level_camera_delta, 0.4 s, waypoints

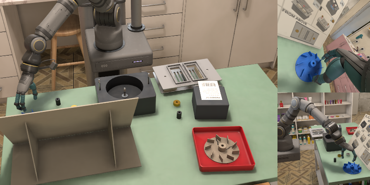R -407 890 1022, 0 100 0, -44 0 -90, 56, tips 13 5 104, 20 74 105, 5 74 105. Base. Camera 1748, 0 64 77, 100 0 0

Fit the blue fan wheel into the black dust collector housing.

R505513475500500500501t500500500i500500500m500500500
